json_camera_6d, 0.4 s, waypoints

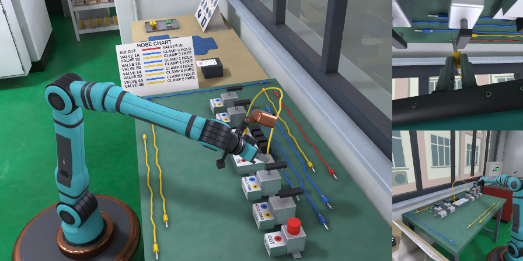R 227 92 1337, 76 35 55, -43 -36 83, 12. Base. Camera 1001, -7 -83 -55
{"arm": {"position": [0.227, 0.092, 1.337], "rotation": [-0.490, 0.863, 0.125, -0.430, -0.364, 0.826], "gripper": 0.012}, "base": [0.000, 0.000, 0.000]}

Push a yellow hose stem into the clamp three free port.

{"arm": {"position": [0.192, 0.146, 1.365], "rotation": [-0.384, 0.811, 0.442, -0.181, -0.535, 0.825], "gripper": 0.000}, "base": [0.000, 0.000, 0.000]}
